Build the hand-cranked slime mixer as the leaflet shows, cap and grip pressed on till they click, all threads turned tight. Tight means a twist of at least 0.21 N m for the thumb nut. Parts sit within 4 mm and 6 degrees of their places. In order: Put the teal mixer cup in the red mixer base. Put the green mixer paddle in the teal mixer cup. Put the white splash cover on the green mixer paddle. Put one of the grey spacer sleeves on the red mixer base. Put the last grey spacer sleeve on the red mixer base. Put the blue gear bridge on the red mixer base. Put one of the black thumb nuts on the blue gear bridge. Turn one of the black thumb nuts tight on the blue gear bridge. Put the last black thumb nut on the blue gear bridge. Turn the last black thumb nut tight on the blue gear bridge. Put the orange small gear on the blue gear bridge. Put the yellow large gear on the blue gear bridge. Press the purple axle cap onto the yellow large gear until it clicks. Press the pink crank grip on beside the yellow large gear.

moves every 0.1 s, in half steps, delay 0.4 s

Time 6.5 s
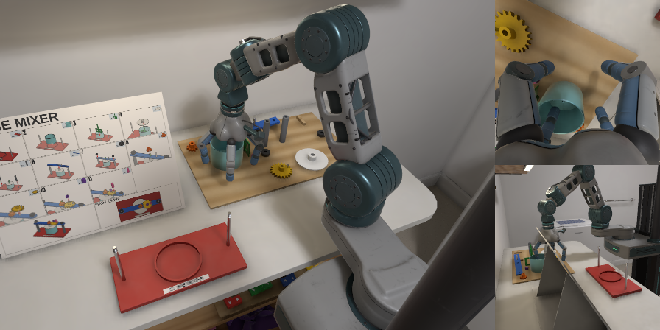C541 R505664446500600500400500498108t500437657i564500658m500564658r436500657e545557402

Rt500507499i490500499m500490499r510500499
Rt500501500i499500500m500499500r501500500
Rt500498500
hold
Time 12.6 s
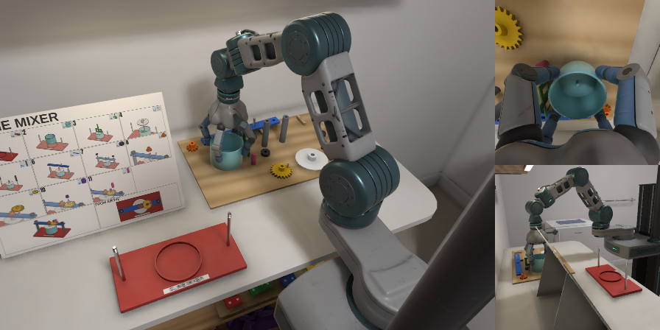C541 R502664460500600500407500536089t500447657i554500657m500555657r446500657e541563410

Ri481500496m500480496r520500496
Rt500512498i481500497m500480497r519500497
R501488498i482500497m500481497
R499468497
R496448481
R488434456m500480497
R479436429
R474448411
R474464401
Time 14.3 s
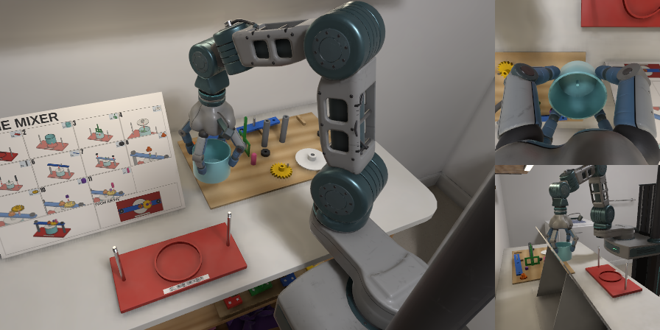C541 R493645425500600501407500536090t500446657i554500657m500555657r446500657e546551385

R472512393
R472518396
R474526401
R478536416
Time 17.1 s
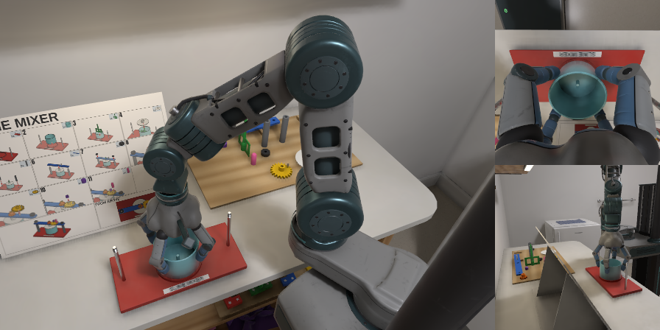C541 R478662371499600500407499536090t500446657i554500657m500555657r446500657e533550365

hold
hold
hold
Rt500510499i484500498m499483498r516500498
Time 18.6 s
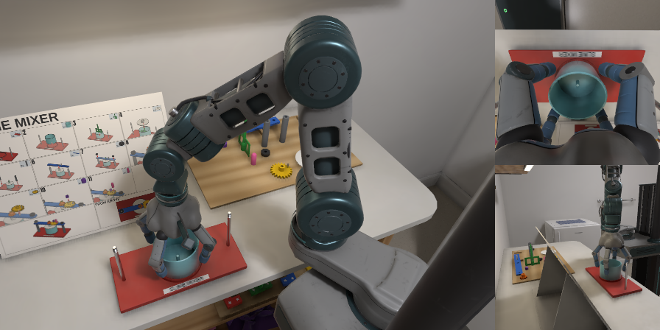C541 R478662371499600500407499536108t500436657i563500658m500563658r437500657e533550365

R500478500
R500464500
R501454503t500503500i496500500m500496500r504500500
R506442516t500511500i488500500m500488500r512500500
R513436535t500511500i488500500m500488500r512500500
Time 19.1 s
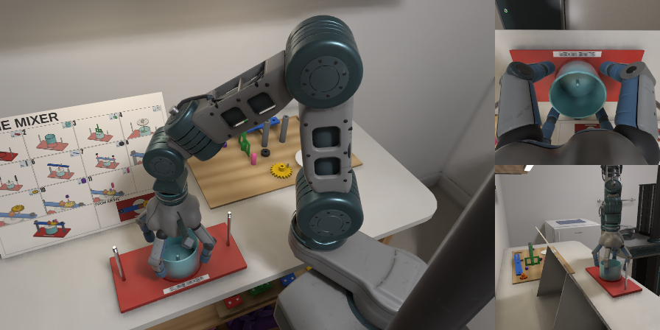C541 R478661371499600500407499536110t500435658i564500658m500564657r436500657e534550365

R522440562t500512500i488500500m500488500r512500500
R527452582t500512500i488500500m500488500r512500500
R534464594499502497500t500512500i488500500m500488500r512500500
R536472598t500513500i488500500m500488500r512500500
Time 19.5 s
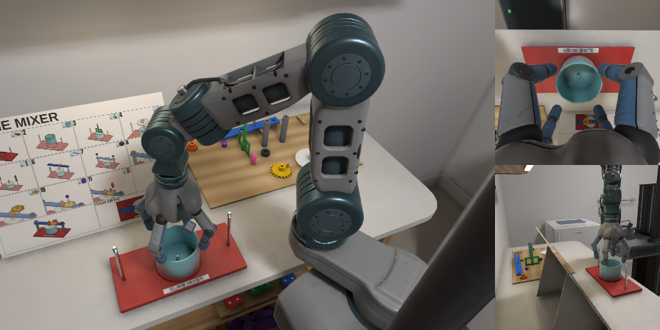C541 R479650373499600500407499536096t500442658i558500658m500558658r442500657e540549365

R535478600t500513500i487500500m500487500r512500500
R535484600t500513500i487500500m500487500r512500500
R535486600t500512500i487500500m500487500r512500500
R537488601t500506500i494500500m500494500r511500500
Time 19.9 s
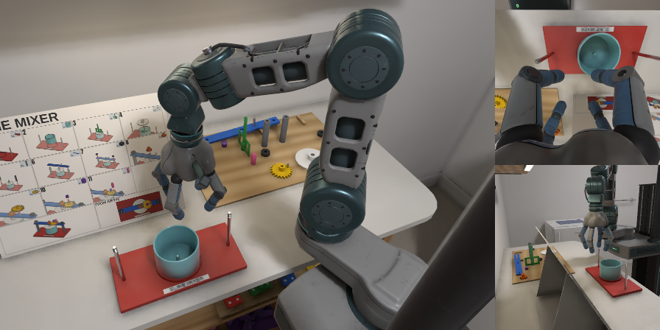C541 R485641390500600500407500537067t500458658i543500658m500544658r457500658e549548369

R536490602t500504500i494500500m500494500r505500500
R536492602t500503499i497500499m500497499r502500499
R535492600t500506497i492500497m500492497r505500497
R535494600t500501500i498500500m500498500r502500500
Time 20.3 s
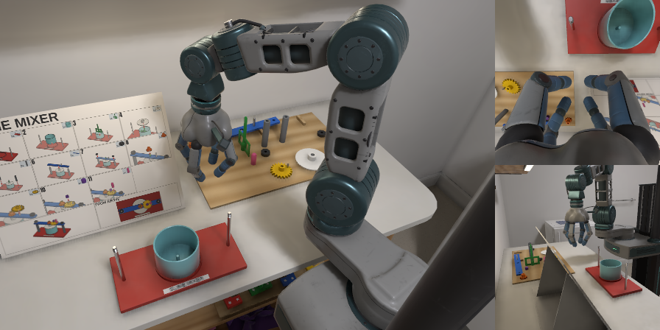C541 R492637411500600500407500537036t500474658i528500658m500528658r471500658e552549376

R535496600
R536498602
R537500601t500499500
R537504601
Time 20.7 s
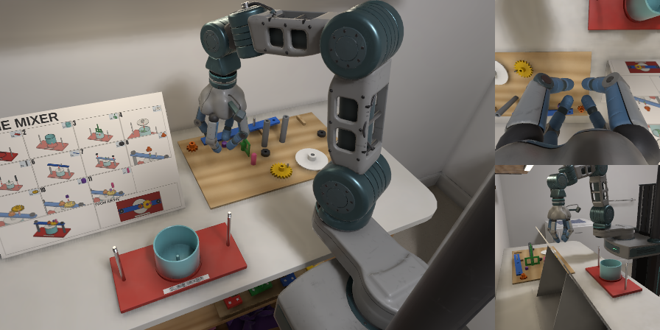C541 R500635432500600499407500537025t500479656i522500656m500522656r477500656e552550385

R534510598
R531516595
R526526577
R522538555
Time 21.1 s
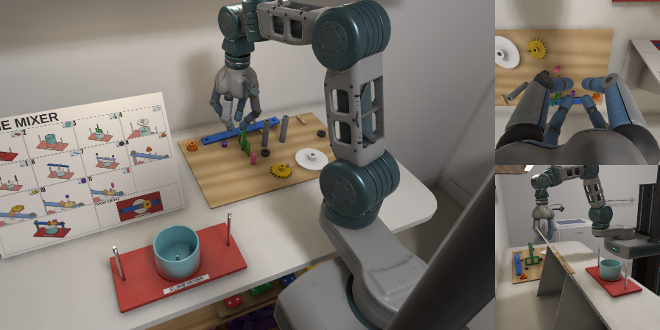C541 R508635454500600499407500537028t500477658i524500658m500524658r476500657e551553397

R512556529
R502570511
R499572502
R498566499
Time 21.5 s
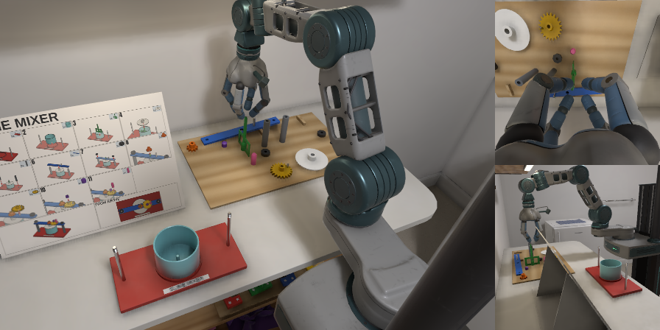C541 R514639472500600499407500537028t500476657i524500658m500524658r476500657e550559410

R501550498
R501532498
R499516497
hold
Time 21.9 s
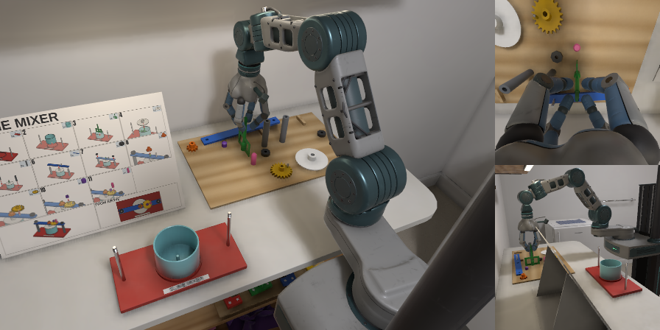C541 R515653474500600500407500537028t500476657i524500658m500524658r476500657e549563415

R500500500
hold
hold
Rt500505500i495500500m500495500r505500500
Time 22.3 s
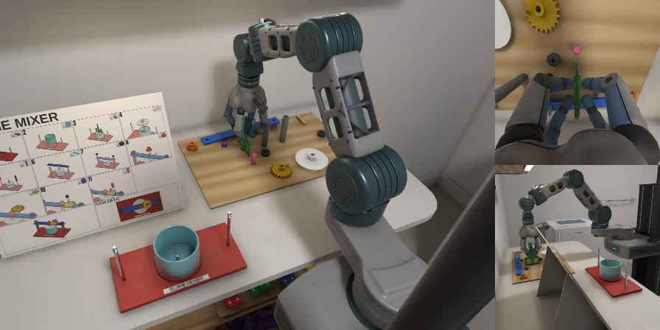C541 R515660474500600500407500537028t500476657i524500658m500524658r476500657e548565417

hold
Rt500505500i495500500m500495500r505500500
Rt500505500i495500500m500495500r505500500
Rt500505500i495500500m500495500r505500500
Rt500505500i495500500m500495500r505500500
Rt500505500i494500500m500494500r505500500
Rt500505500i494500500m500494500r505500500
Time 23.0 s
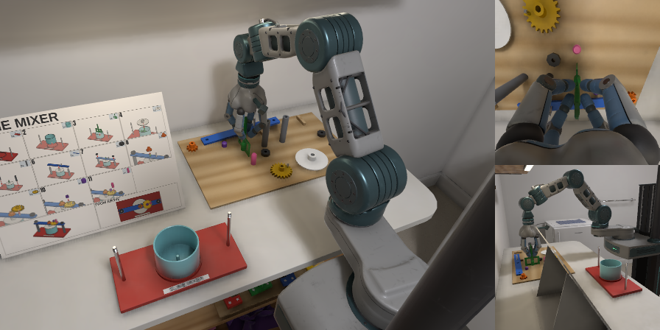C541 R515660474500600500407500537019t500481657i519500658m500519658r481500657e548565417

Rt500501499i499500499m500498499r501500499
Rt500505496i492500495m500492495r508500495
Rt500510494i485500491m500485491r515500491
Rt500513492i480500488m500479487r520500488
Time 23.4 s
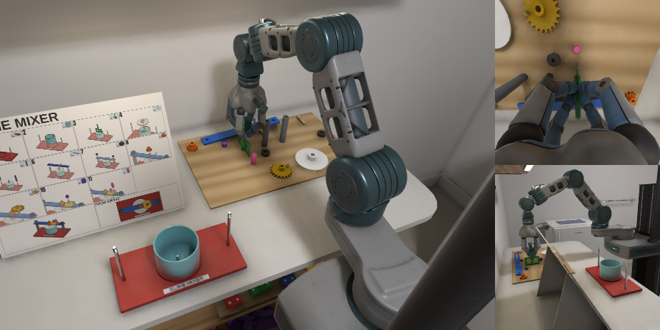C541 R515660474500600500407500537008t500487658i513500658m500514658r486500658e548565417

Rt500513493m500480488
hold
Rt500512494
hold
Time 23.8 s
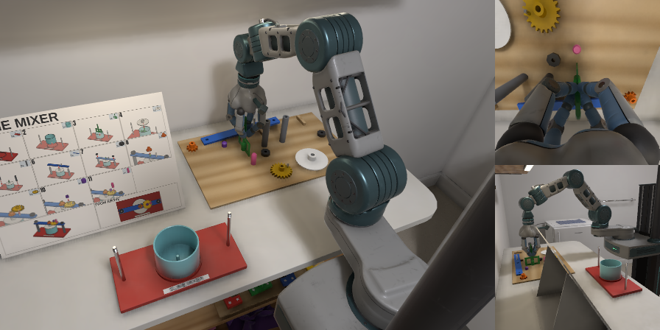C541 R515660474500600500407500537004t500489657i511500657m500512657r488500657e548565417

hold
R500482500
R498462496
R493442481500492500500
R485434461500484500500
R475438436498472499500
R471448416498464499500
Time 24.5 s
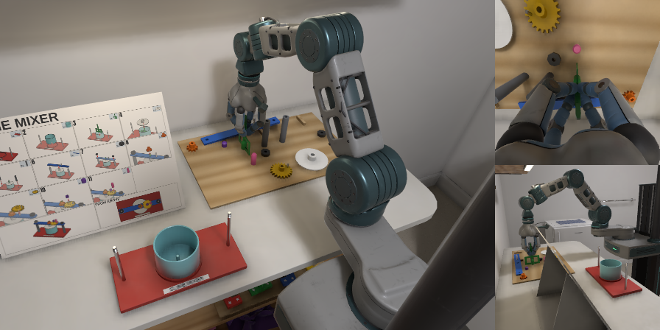C541 R515657474500600500407500537004t500489657i511500657m500512657r488500657e548565417

R468460407498458499500
R467466404498458499500
R464472402498458499500
R463476399498456499500
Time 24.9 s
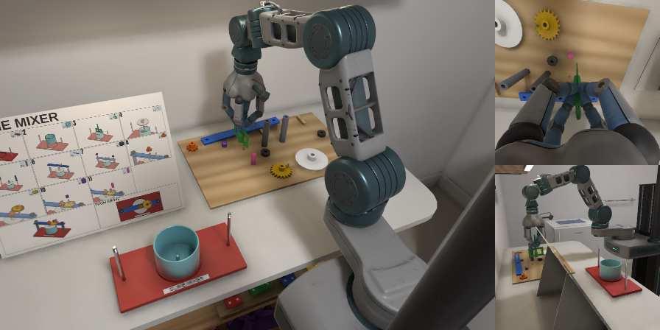C541 R511645464500600500403500523004t500489657i511500657m500512657r488500657e550559409

R465480400498456499500
R465482400498456499500
R463484399498456499500
R464484398498456499500
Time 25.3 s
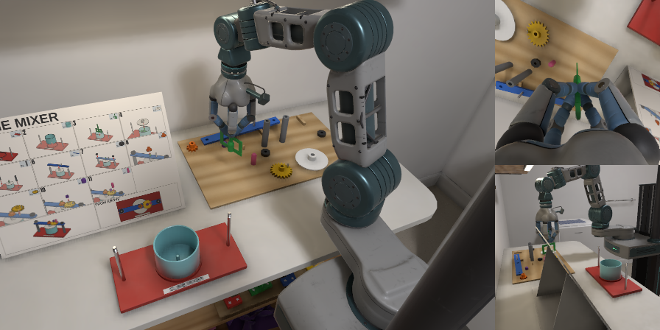C541 R504638444500600500400500492004t500489657i511500657m500512657r488500657e551553395

R463486399498456499500
R465488400497456501500
R463490399496456499500
R464492398497456498500
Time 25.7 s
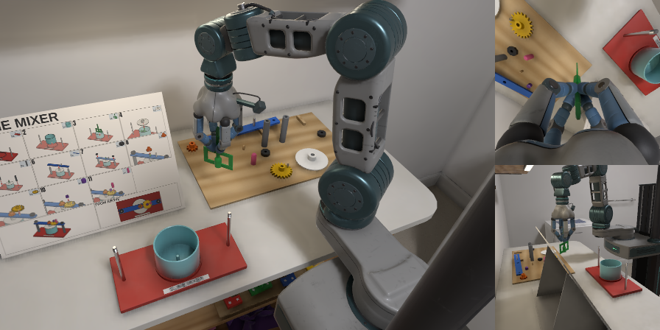C541 R496634423501600500408501461004t500489657i511500657m500512657r488500657e553550385

R463496399498456499500
R465502400498456499500
R465510403497456501500
R466520406497458501500
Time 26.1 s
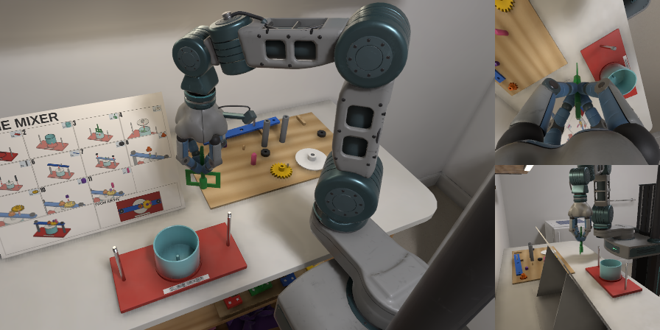C541 R489632401501600499425501434004t500489657i511500657m500512657r488500657e554549378

R473536425499466502500
R482550447500478500500
R490556475498488499500
R498556492
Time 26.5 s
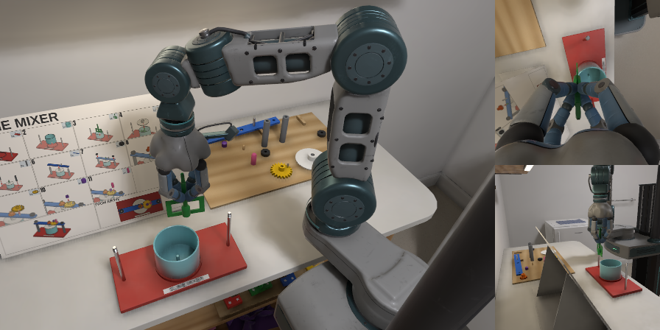C541 R481633380502600499450500413004t500489657i511500657m500512657r488500657e550549373

R500548500499500502500
R502538501
R500526500
R500516500
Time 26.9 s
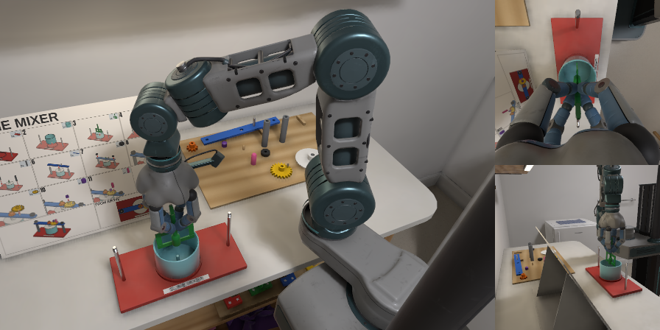C541 R478643371503600499464500407004t500489657i511500657m500512657r488500657e543549371

R500508500
hold
hold
hold
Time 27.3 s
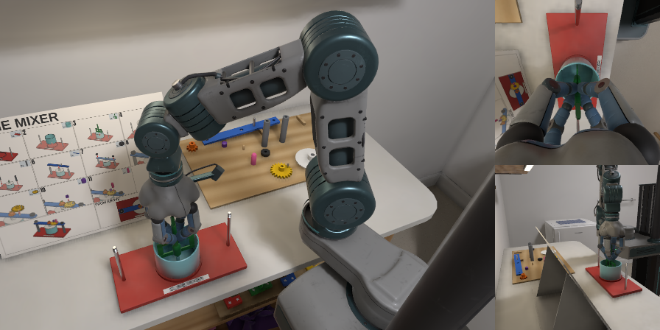C541 R478651371502600499463500407004t500489657i511500657m500512657r488500657e539550371

hold
R502500501
R503504502
R504506501499502502500
R503508499
R500508500
R499510502
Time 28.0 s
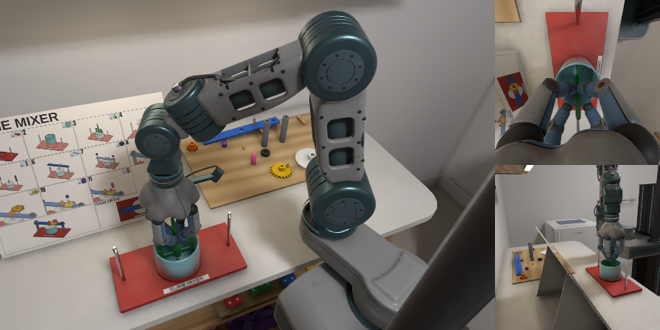C541 R478651371502600499463500407004t500489657i511500657m500512657r488500657e539550371

R500510500
R500510500
R500510500
R500510500
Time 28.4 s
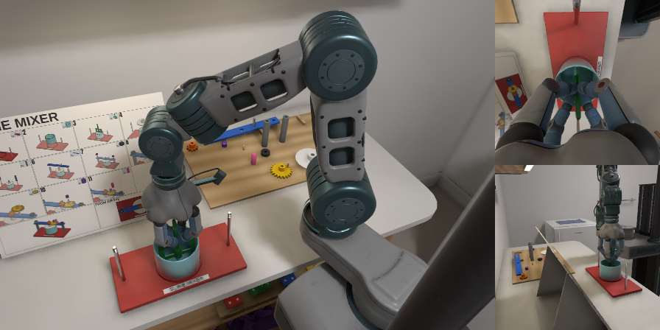C541 R478653371501600499463499407004t500489657i511500657m500512657r488500657e539550371

R500510500
R500510500
R500508500
hold
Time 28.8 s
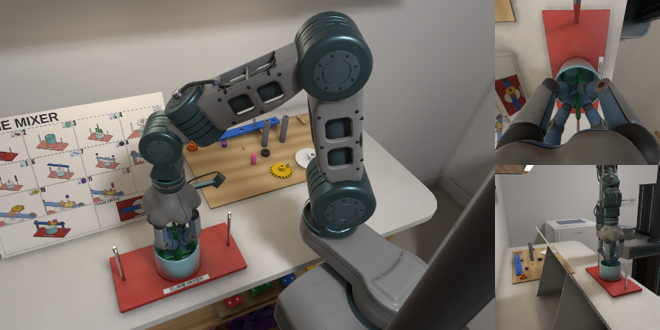C541 R478655371501600499463499407004t500489657i511500657m500512657r488500657e537551371

hold
Rt500509496i486500492m499484491r514500493
Rt500503499i495500498m500495498r505500498
Rt500499500i501500500m500501500r499500500
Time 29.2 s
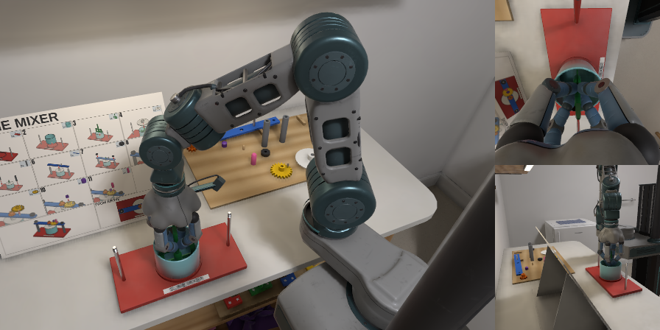C541 R478657371501600499463499407004t500489657i511500657m500512657r488500657e536551371

Rt500497500i503500500m500503500r497500500
Rt500495499i505500499m500505499r495500499
Rt500489499i511500499m500511499r489500499
Rt500491500i509500500m500509500r492500500
hold
R500498500
R500486500
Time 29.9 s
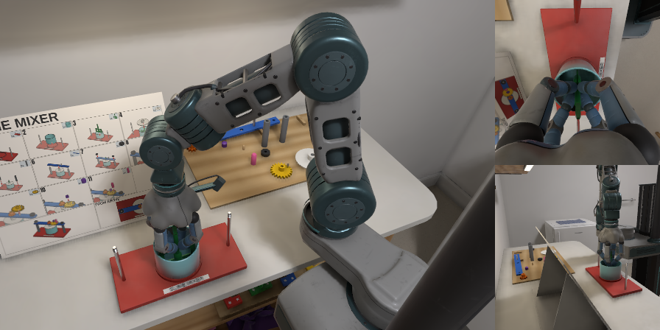C541 R478657371501600499463499407011t500485657i515500657m500515657r485500657e536551371

R500470500
R502452501
R502440501
R500432500
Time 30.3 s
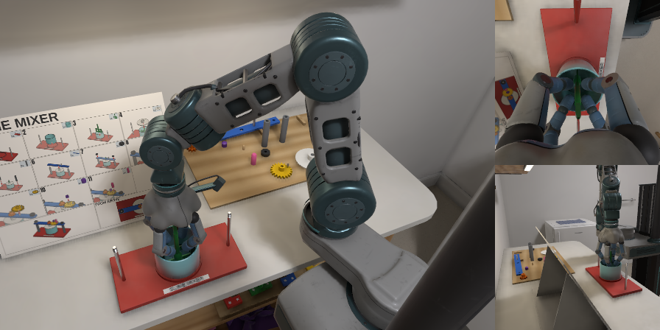C541 R478657371501600499463499407028t500477657i523500657m500524657r477500657e536551371

R502434501t500493500i507500500m500506500r493500500
R515438514501504498500t500492500i508500500m500507500r491500500
R533446534501510498500m500506500
R555464558500516500500
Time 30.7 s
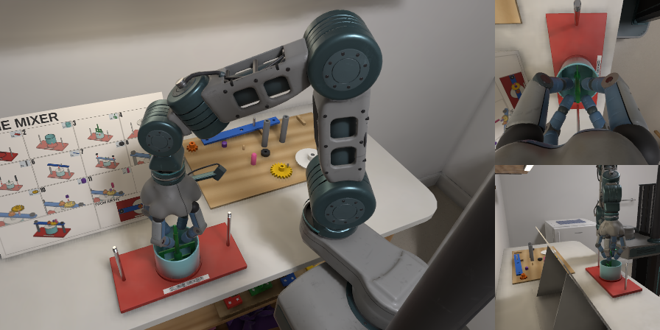C541 R478648371501600499463499407028t500476657i523500657m500524657r477500657e541550371

R571482575500520500500
R578496582501522498500
R579504583501524498500
R579510583501524498500
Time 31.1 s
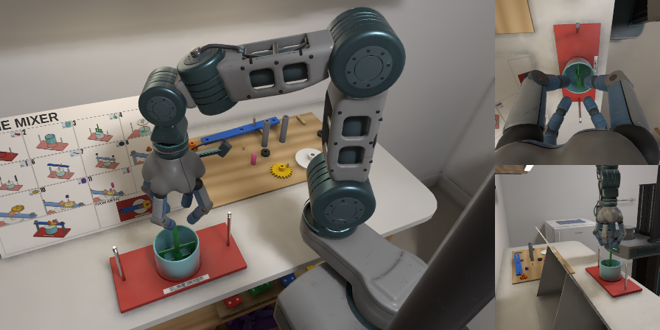C541 R481635374501600499460500409042t500469657i530500657m500530658r470500657e550548372

R579512583500524500500
R579516583500524500500
R578518582501522498500
R578520582501522498500
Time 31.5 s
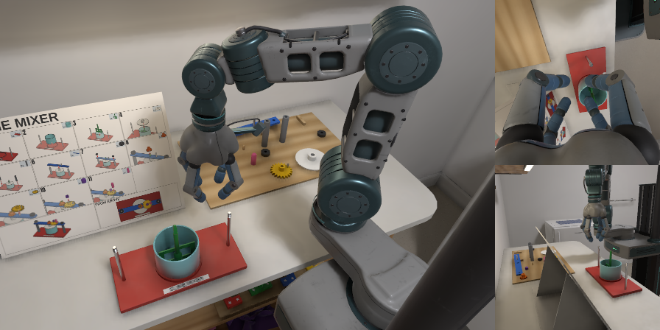C541 R497633390501600499446500416044t500469657i531500657m500531658r468500657e564548375

R578520582501522498500
R581522581503524499500
R579522580502524501500
R579524580502524501500
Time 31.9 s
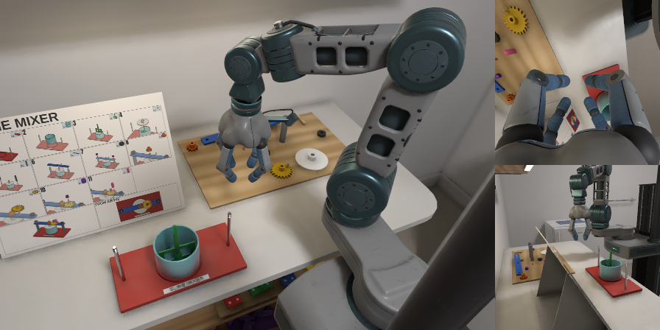C541 R514636408501600499432500426044t500469657i531500657m500531658r468500657e573548376

R576526581503522499500
R576528581503522499500
R576530581501522498500
R576534581500522500500
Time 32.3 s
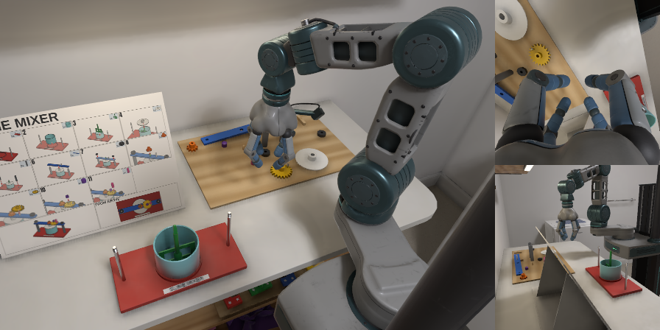C541 R530641425500600499421500439044t500469657i531500657m500531658r468500657e577548379

R574538580502522501500
R572542576503522499500
R567548570503520499500
R552552556503516499500
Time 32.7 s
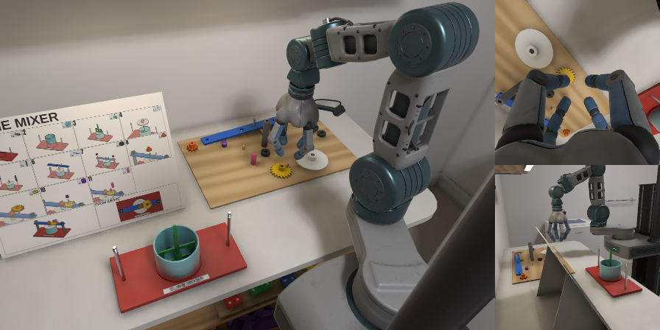C541 R547647442500600499412500453044t500469657i531500657m500531658r468500657e579549387

R537552539503512499500
R519544522
R506532509
R501516503
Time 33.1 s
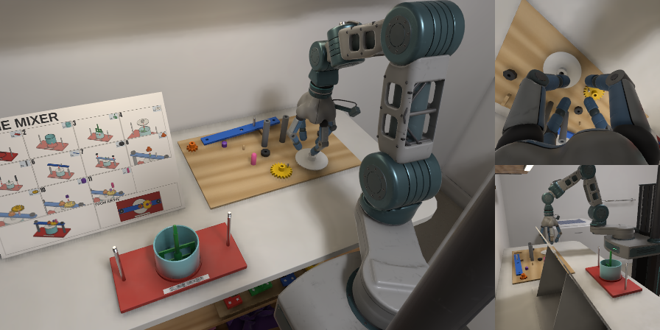C541 R562656458500600499406499467044t500469657i531500657m500531658r468500657e580552401

hold
hold
R498500499500502500500
hold
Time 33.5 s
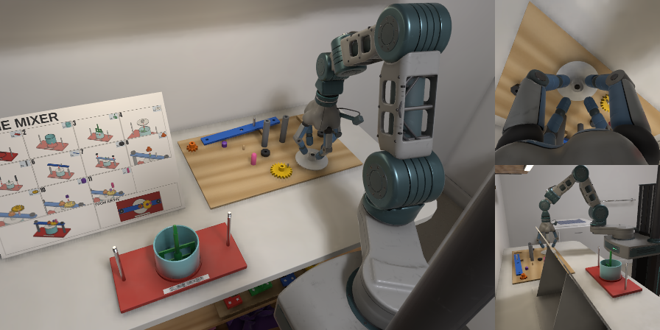C541 R567665464500600500404500472044t500469657i531500657m500531658r468500657e581555409

hold
hold
R500512500
R498524499
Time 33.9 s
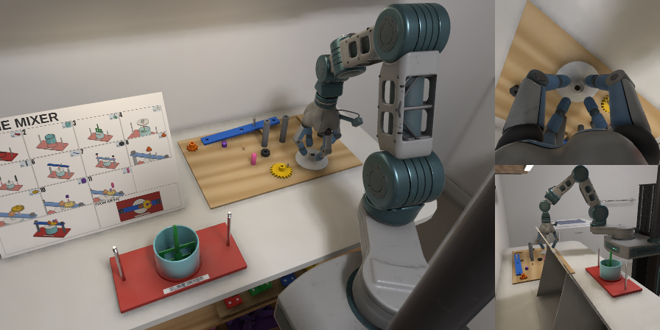C541 R567666464500600500404500472044t500469657i531500657m500531658r468500657e581555409

R498526499
R500518500
R500510500
hold
hold
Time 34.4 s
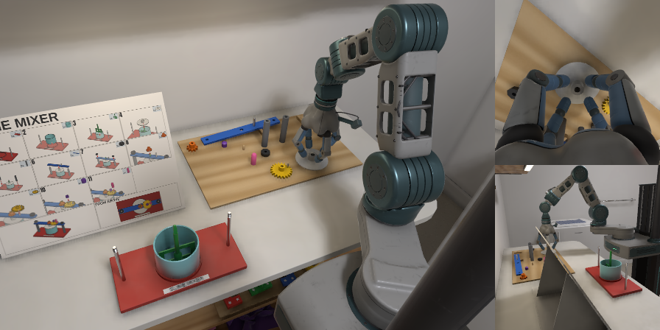C541 R567668464500600500404500473044t500469657i531500657m500531658r468500657e580556411

Rt500505500i494500500m500494500r505500500
Rt500511500i488500500m500488500r511500500
Rt500511500r511500500
Rt500504500i495500500m500494500r504500500
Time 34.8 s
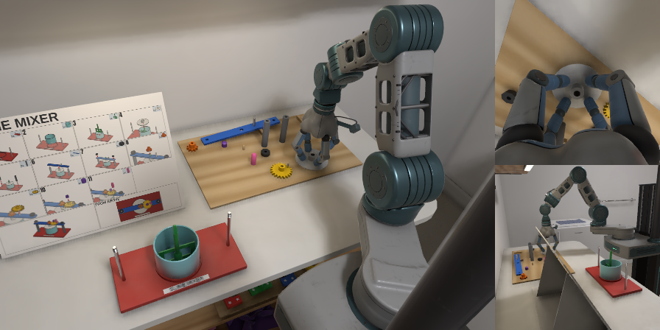C541 R567671464500600500404500473044t500469657i531500657m500531658r468500657e580557412

Rt500503500i497500500m500497500r504500500
Rt500503499i495500498m500494497r504500498
Rt500507497i489500495m500489494r510500495
Rt500507496i488500494m500487493r512500494
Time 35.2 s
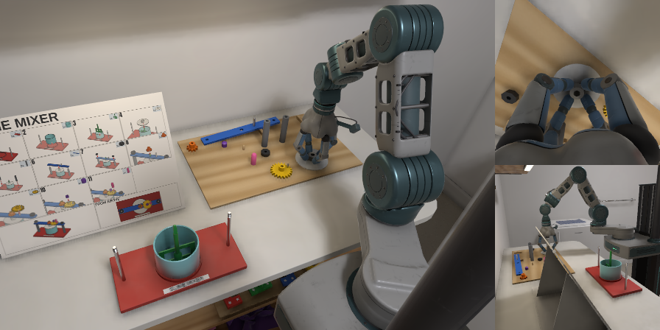C541 R567671464500600500404500473023t500479657i521500657m500521658r478500657e580557412

Ri490500495m500489495
Ri489500494m500488494
Rt500508497i488500494m500487494r512500495
Rr512500494
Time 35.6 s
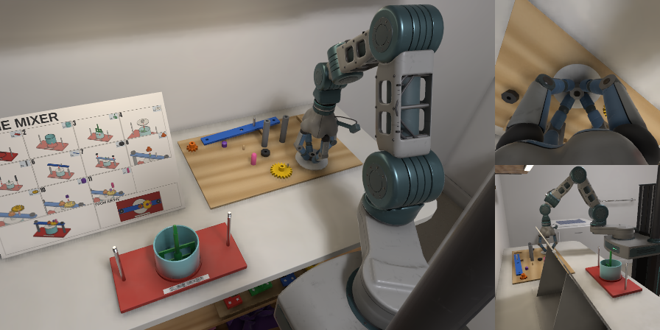C541 R567671464500600500404500473020t500480657i519500657m500519657r480500656e580557412

hold
Rt500508496
R498488499
R496468495
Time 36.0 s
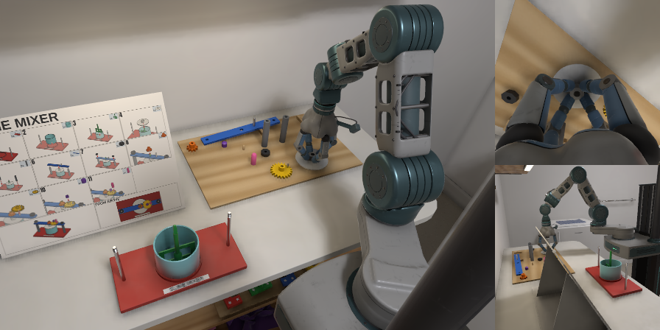C541 R567671464500600500404500473019t500481656i518500656m500519657r480500656e580557412

R482450481500502500500
R463438461500504500500
R445438445500506500500i487500494m500485493r513500494
R437444432500508500500t500509495i485500492m500484491r515500492
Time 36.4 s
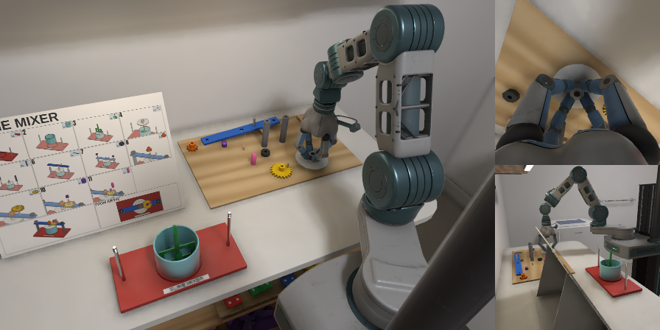C541 R567670463500600500404500473019t500481656i518500656m500519657r480500656e580557412

R431452426498508499500t500511495i484500492m500482491r516500492
R429456425497508501500
R425460425497510501500i484500491
R426462423497510501500
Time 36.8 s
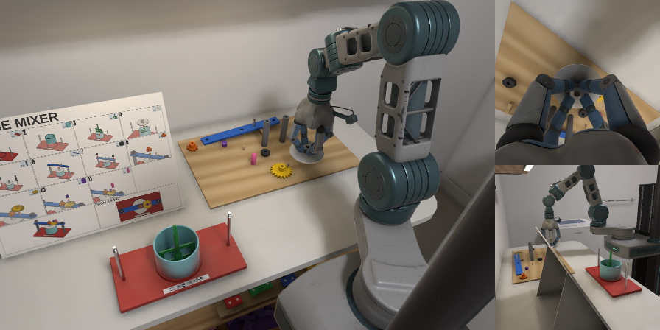C541 R558657455500600501403500476019t500481656i518500656m500519657r480500656e579552400

R424466422498508499500
R426468423498508499500
R424468422499510502500
R424470422499510502500
